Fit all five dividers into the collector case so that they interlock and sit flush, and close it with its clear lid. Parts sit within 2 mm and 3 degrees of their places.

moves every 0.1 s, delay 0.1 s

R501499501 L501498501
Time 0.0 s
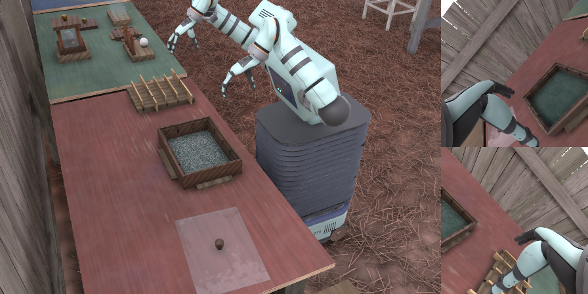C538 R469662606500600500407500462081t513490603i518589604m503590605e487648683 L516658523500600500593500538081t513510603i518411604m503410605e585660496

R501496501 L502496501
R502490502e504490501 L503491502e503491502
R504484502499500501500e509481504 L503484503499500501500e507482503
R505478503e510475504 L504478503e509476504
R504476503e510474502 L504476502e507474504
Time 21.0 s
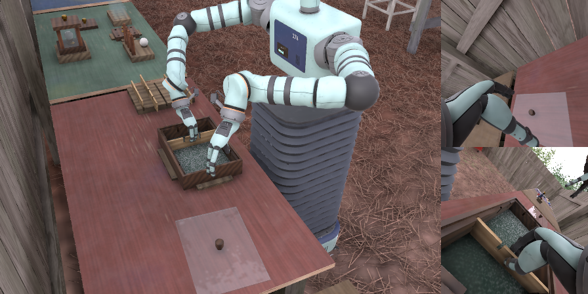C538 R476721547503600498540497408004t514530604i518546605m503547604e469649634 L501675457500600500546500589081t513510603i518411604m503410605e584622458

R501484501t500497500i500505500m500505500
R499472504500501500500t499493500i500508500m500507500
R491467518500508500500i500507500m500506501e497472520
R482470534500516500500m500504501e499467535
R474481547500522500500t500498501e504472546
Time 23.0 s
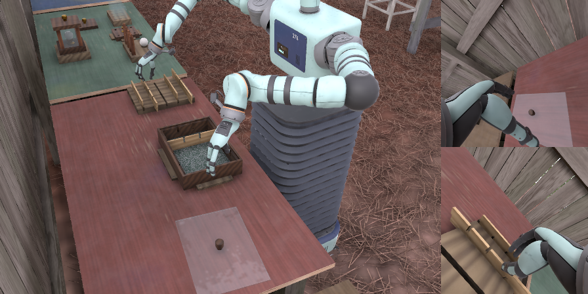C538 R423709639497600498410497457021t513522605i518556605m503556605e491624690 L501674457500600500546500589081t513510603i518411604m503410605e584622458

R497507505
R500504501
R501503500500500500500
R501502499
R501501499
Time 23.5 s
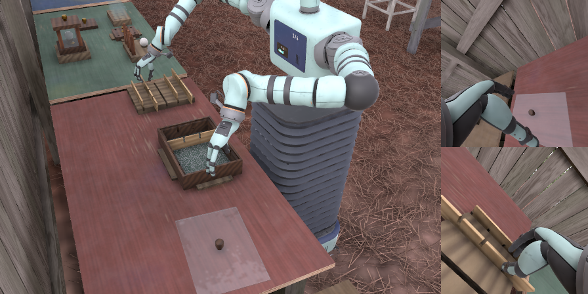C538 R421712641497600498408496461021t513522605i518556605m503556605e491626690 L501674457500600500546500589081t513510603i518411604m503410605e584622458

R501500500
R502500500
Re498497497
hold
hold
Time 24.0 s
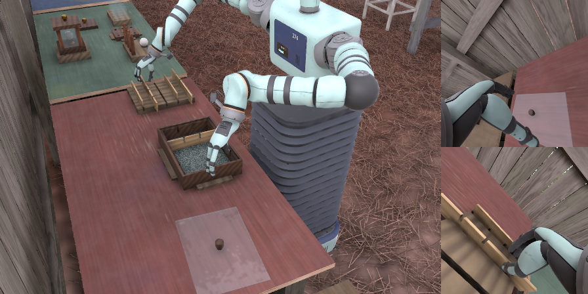C538 R421713641497600498408496461021t513522605i518556605m503556605e490626689 L501674457500600500546500589081t513510603i518411604m503410605e584622458

R501504500t500504499i500498500m501498500
R501510499t500507499i500496500m501496500
R501512500t500506500m500496500
R501512500i500496500m500496500
R501509499t500503500i500496500m500496500
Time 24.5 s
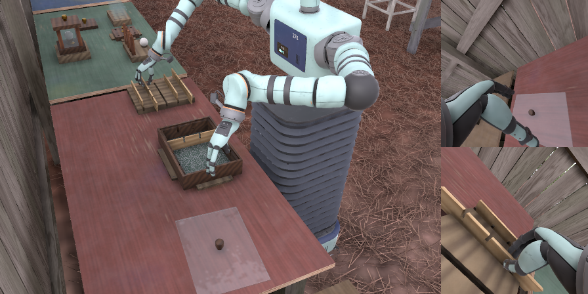C538 R421718641497600498408497461012t513528604i518552605m504552605e489629688 L501674457500600500546500589081t513510603i518411604m503410605e584622458

R501505500t500504500i500496500m500496500
Rt500501500i500499500m500501500
R501499500t501511497i499494498m500497499
Rt500502500i500498500m500498500
Rt501510497i499493498m500496499
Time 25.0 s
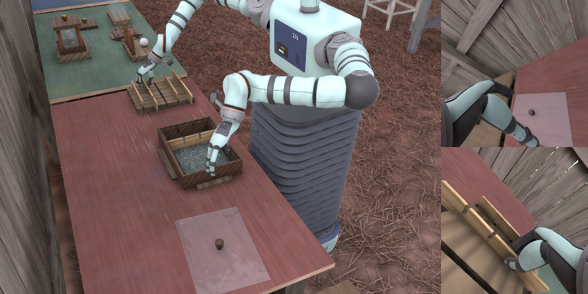C538 R421721641497600498408496461003t513533604i518548605m504549605e488631688 L501674457500600500546500589081t513510603i518411604m503410605e584622458

Rt503523489i499484493m500492496
Rt504531482i499480489m500490494
Rt503525486i499483491m501492495
Rt503523488i500484492m501492496
Rt503522489i499485493m501492497
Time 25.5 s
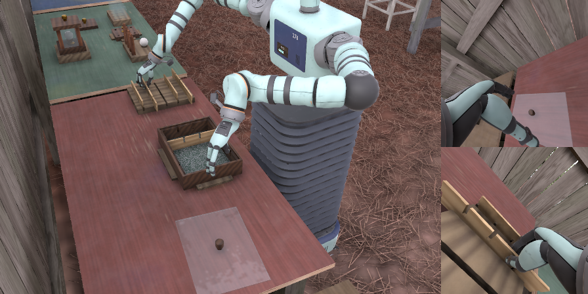C538 R421721641497600498408496461000t513534603i518547605m503547604e488631688 L501674457500600500546500589081t513510603i518411604m503410605e584622458

Rt502522490
hold
R502498499t503520491i502485494m501493497
Rt503519492i502487495
Rt502517492i500489495m500494497
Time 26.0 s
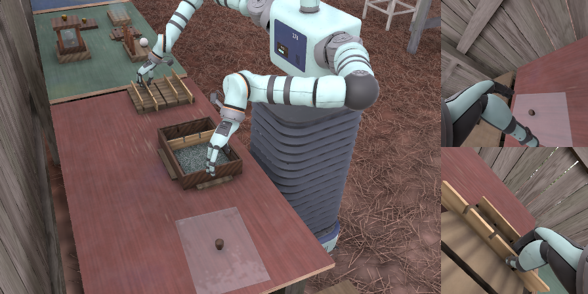C538 R421720641497600498408496461000t513534604i519547605m504547605e488631688 L501674457500600500546500589081t513510603i518411604m503410605e584622458

Rt501514494i497491496m500495498
Rt500512495i498492497m500496498
Rt502512495m500496498
hold
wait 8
R501484500
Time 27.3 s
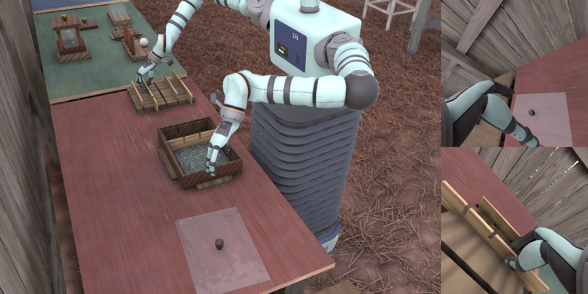C538 R421720641497600498408496461001t513533604i518547605m503547605e488631688 L501674457500600500546500589081t513510603i518411604m503410605e584622458

R502468498
R507457490
R513456478
R521470463
R526488450499500500500
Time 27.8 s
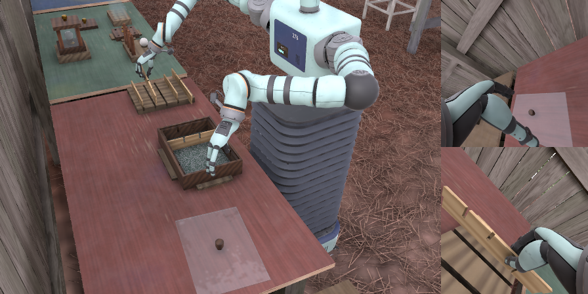C538 R424705636496600498408496461001t513533604i518547605m503547605e492623690 L501674457500600500546500589081t513510603i518411604m503410605e584622458

R528497445
R528499445499500500500e480509479
R529498446e477510472
R530498445498500500500e477512470
R529498445e476514463
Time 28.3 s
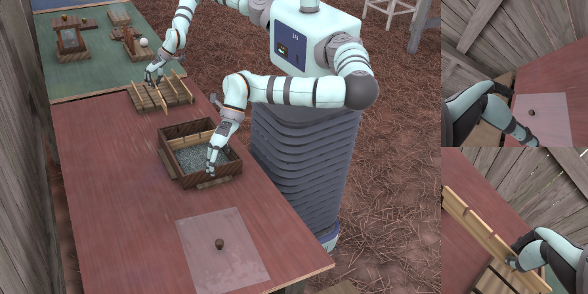C538 R438702607496600498408496461001t513533604i518547605m503547605e483626681 L501675457500600500546500589081t513510603i518411604m503410605e584622458

R529498445e476513457
R529499446499499500500e479515453
R528498445e482514450
R528498446499500501500e485512445
R529499446e489511442
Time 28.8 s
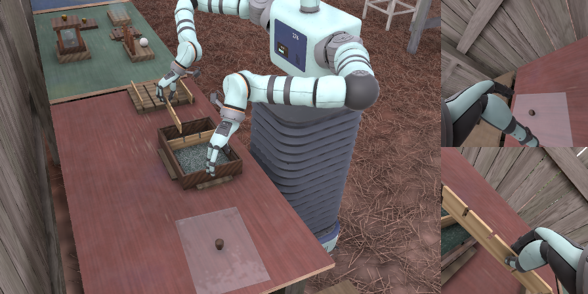C538 R453702576496600495408495461001t513533604i518547605m503547605e471633658 L501674457500600500546500589081t513510603i518411604m503410605e584622458

R529498446498500500500e495510442
R529498447e500509443
R527500452e504509446
R522503459
R514506474
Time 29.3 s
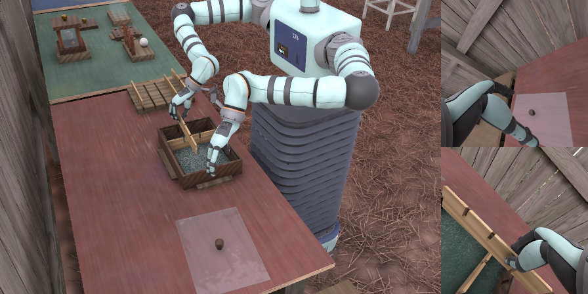C538 R468702546496600494408494462001t513533604i518547605m503547605e469638626 L501675457500600500546500589081t513510603i518411604m503410605e584622458

R507507488
R503506497498500501500
R501504501
R501503502
R501503502
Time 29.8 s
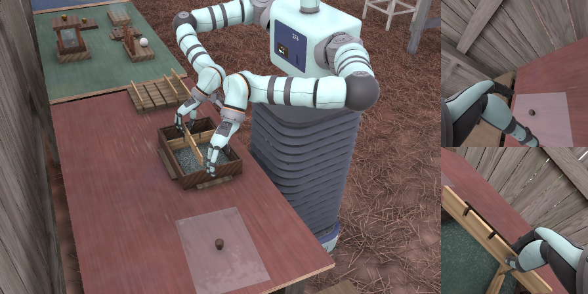C538 R472706538495600493408493462001t513533604i518547605m503547605e470642618 L501675457500600500546500589081t513510603i518411604m503410605e584622458

R500502501
R500501501
hold
hold
hold
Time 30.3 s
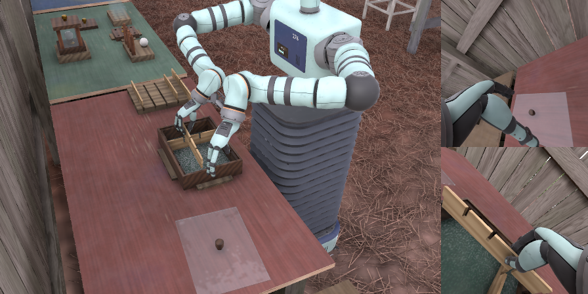C538 R472708538495600493408493462001t513533604i518547605m503547605e471644618 L501675457500600500546500589081t513510603i518411604m503410605e584622458

hold
hold
R500499502
hold
hold
R501498502
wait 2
R499502501498498499500
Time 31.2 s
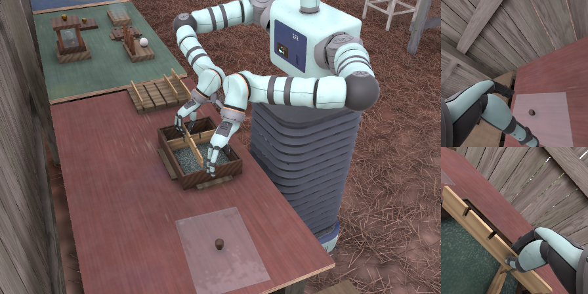C538 R472708538495600493408493462001t513533604i518547605m503547605e471644618 L501675457500600500546500589081t513510603i518411604m503410605e584622458

R498505500497496499500
R498505500497498499500
R499504501
R500502502
hold
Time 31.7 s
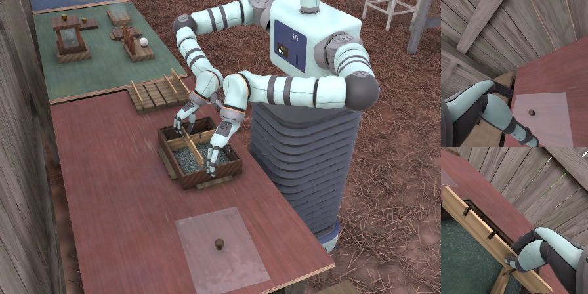C538 R471710538497599489409493459001t513533604i518547605m503547605e470646620 L501675457500600500546500589081t513510603i518411604m503410605e584622458

R500499504
R499499505
R500500504
R501501502
R501502500
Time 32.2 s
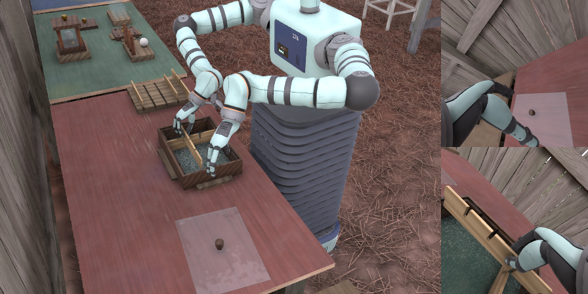C538 R471711539497599489409493459001t513533604i518547605m503547605e470647621 L501675457500600500546500589081t513510603i518411604m503410605e584622458

R501503499501500500500
R501505499
R501506500500501501500
R500505501
R500503502
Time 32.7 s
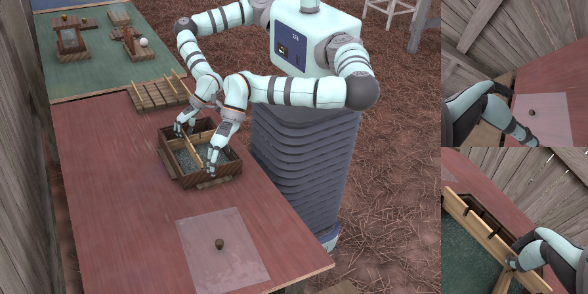C538 R471714538496599490409493460001t513533604i518547605m503547605e471649620 L501675457500600500546500589081t513510603i518411604m503410605e584622458

R501501502
hold
hold
R501501501499499499500
R501502502498499499500
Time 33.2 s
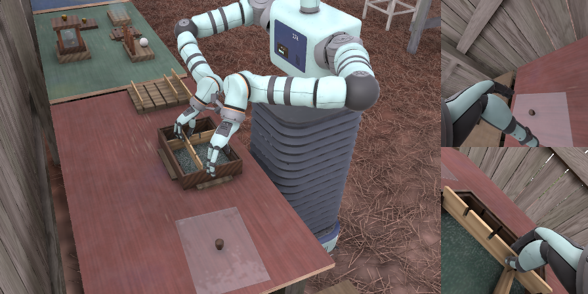C538 R471716538496599490409492460001t513533604i518547605m503547605e471650620 L501675457500600500546500589081t513510603i518411604m503410605e584622458

R500501502498499499500
R500500502
R502499502
R503499502
R503499502
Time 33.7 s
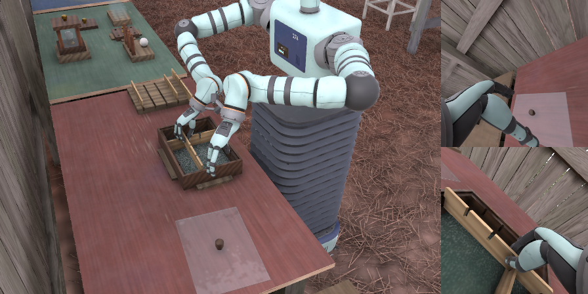C538 R471717539498599488409493459001t513533604i518547605m503547605e471651621 L501675457500600500546500589081t513510603i518411604m503410605e584622458

R503499502
R503499502
R502499502500499501500
R501499502501499501500
R501499501
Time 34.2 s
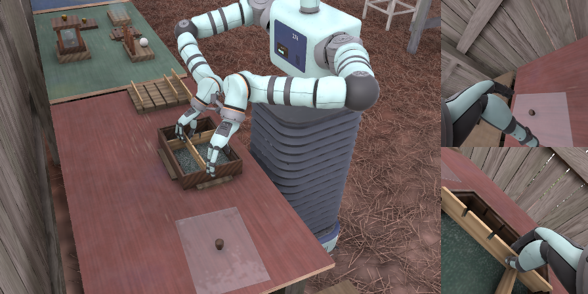C538 R472717539497599488409492458001t513534604i518547605m503548605e471651621 L501675457500600500546500589081t513510603i518411604m503410605e584622458

R500499500
R499499500
R498499500e500497498
hold
R500498501
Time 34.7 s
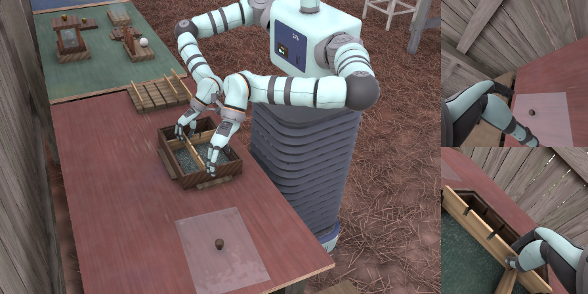C538 R472717539497599489410492458001t513534604i518547605m503547605e471650620 L501675457500600500546500589081t513510603i518411604m503410605e584622458

R502498502
hold
hold
Rt500504499i500496499m500499500
R501499501499500500500t502520491i499486494m500494497
R501499501498500500500t504533480i498476487m501488494
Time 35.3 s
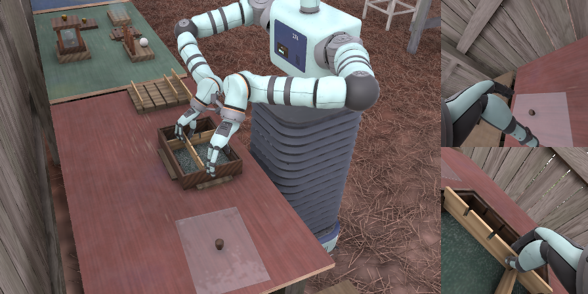C538 R472717539497599489410492458002t513533604i518548605m503548605e471650620 L501675457500600500546500589081t513510603i518411604m503410605e584622458

R501500501497500500500t506537475i498473484m501487493
R500501502m500487493
R500502502498500499500i498473484m499487493
R500503502498500499500t505535476
R500504502498500499500
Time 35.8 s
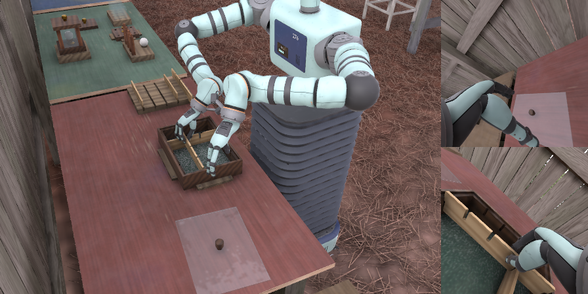C538 R472718539497599485410491458000t513535603i517547605m500547604e471652622 L501675457500600500546500589081t513510603i518411604m503410605e584622458

R500505502
R500504502
R500504502
R500504501
R500505501501500501500
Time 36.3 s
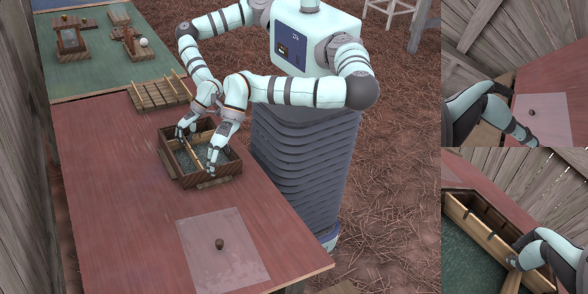C538 R472721539498599483410491458000t513535603i517547605m500547604e471654623 L501674457500600500546500589081t513510603i518411604m503410605e584622458

R500504501
R500502501501500500500
R500501501501501500500
hold
hold
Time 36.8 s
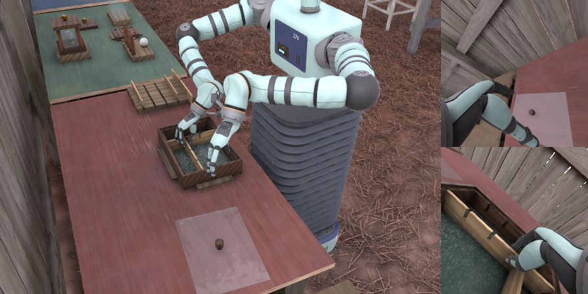C538 R472722539497599485410491458000t513535603i517547605m500547604e472655622 L501674457500600500546500589081t513510603i518411604m503410605e584622458

Rt503525487i499481491m503490495
Rt500506498i500495498m501498499
R500500501t500499500i500501500m500501500
R501499502t500499500i500502500m499501500
Rt500499500i500502500m499502500
R501496501t500498500i500502500m499502500
R501485501t500492500i500506500m500507500
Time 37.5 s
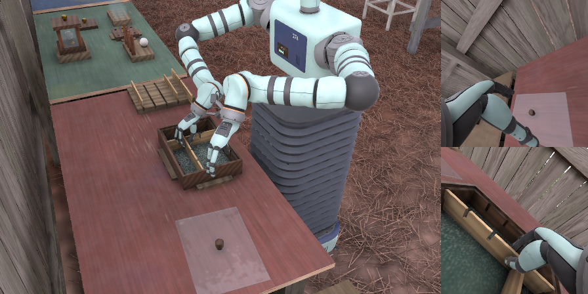C538 R472722539497599485409491459005t513532604i517550605m500549605e472655622 L501675457500600500546500589081t513510603i518411604m503410605e584622458

R500473504t500490500i500507500m502509500e495481502
R499466516501500500500t500492500i500505500m502506500
R498465531m502502501
R496477546502500500500m502499501
R495491557503501500500t500500501
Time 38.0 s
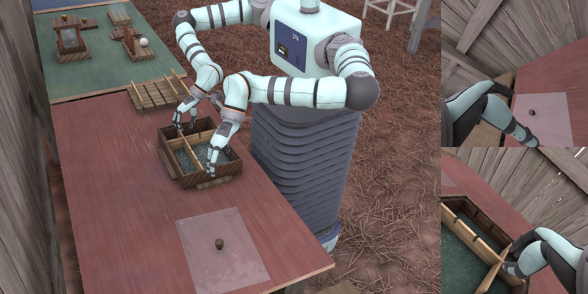C538 R471708548497599486410491458021t513523604i518556605m502557605e469645629 L501675457500600500546500589081t513510603i518411604m503410605e584622458

R495498561e502488552
R495499562503501500500e506486555
R495499562e512487556
R495500561503501499500e517486557
R495500561503501499500e522482555
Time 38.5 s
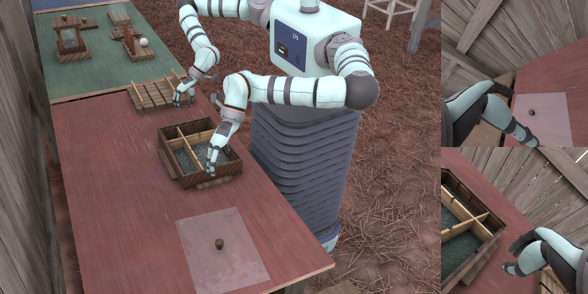C538 R468707581496599490409493459021t513523605i518556605m503556606e471638658 L501675457500600500546500589081t513510603i518411604m503410605e584622458

R495499561503501500500e528481554
R496499562503501500500e533478550
R495499561503500500500
R495499560503501500500
R496499558
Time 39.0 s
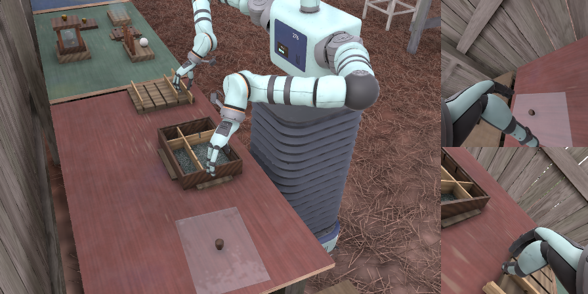C538 R465707615497600495408495460021t513523605i518556605m503556606e488626687 L501674457500600500546500589081t513510603i518411604m503410605e584622458

R496502553502501500500
R496504545
R498506529502500500500
R500508514
R500507505
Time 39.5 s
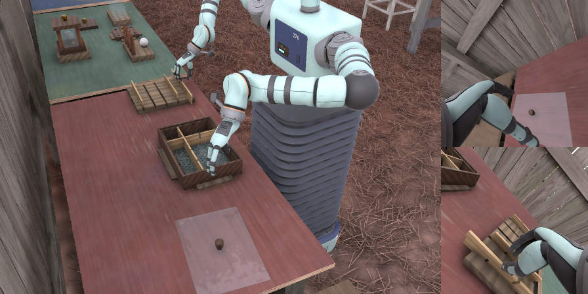C538 R464709638496600498408496460021t513523605i518556605m503556606e506617700 L501674457500600500546500589081t513510603i518411604m503410605e584622458

R500504501
R501503499
R501502499
R501501500
R501501500
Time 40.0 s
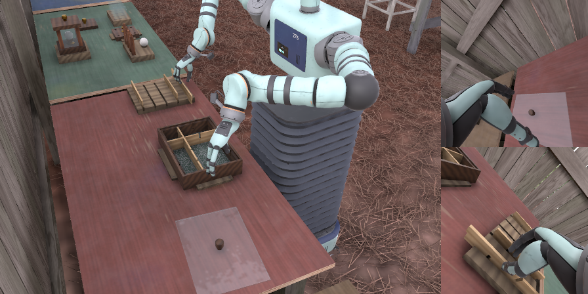C538 R463712638497600498408496461021t513523605i518556605m503556606e504618699 L501674457500600500546500589081t513510603i518411604m503410605e584622458

R501500500
hold
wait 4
R502499499
hold
R501498500
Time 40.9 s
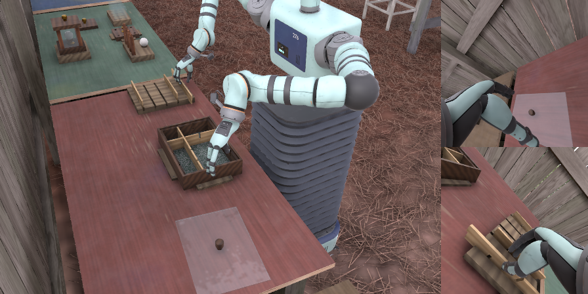C538 R463713638496600499408496461021t513523605i518556605m503556606e504619699 L501674457500600500546500589081t513510603i518411604m503410605e584622458

hold
R501499500t500504500i500497500m500496500
R502505500t500506500i500494500m500494500
R502510500t500506500m500494500
R501512500500501500500t500506500i500494500m500494500
R500512500t500504499i500497499m500498499
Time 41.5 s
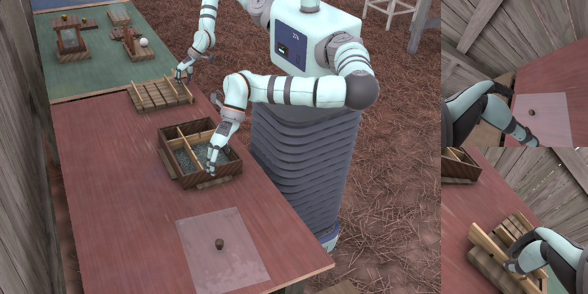C538 R464715638497600499408496461011t513528605i518552606m503551606e502620698 L501674457500600500546500589081t513510603i518411604m503410605e584622458

R501509500t501517494i500488496m500493497
R501505500t500504499i500497499m500498499
R501502500t501511496i499493498m500495498
Rt503521490i499486494m501491496
Rt504527486i499482491m501489495
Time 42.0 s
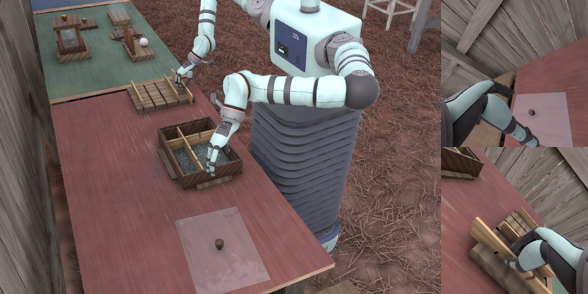C538 R463720638496600499408496462002t513532604i518547605m503547605e500623697 L501674457500600500546500589081t513510603i518411604m503410605e584622458

Rt503524488i499484493m501490496
Rt503522489i498485493m500491496
Rt503520490i500486494m500492496
Rt503518492i503488495
Rt502516493i503489495m501493497
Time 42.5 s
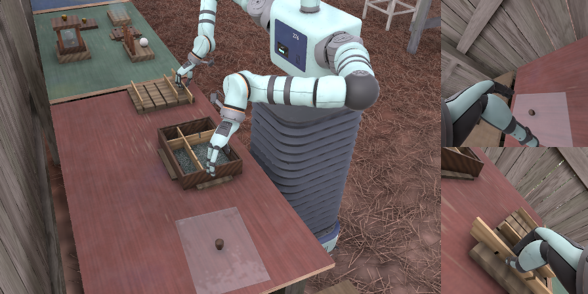C538 R463720638496600499408496461000t512534604i514546604m503547605e500623697 L501675457500600500546500589081t513510603i518411604m503410605e584622458

Rt504516494i503489496m501494497
hold
hold
Ri498489495
hold
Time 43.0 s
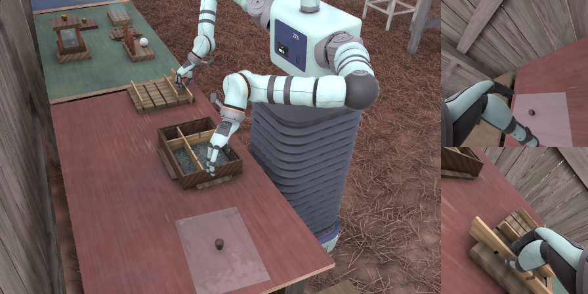C538 R463720638496600499408496461001t514533604i519546605m503546605e500623697 L501674457500600500546500589081t513510603i518411604m503410605e584622458

Rt502516493
hold
hold
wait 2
R502485500
R502469499500498500500
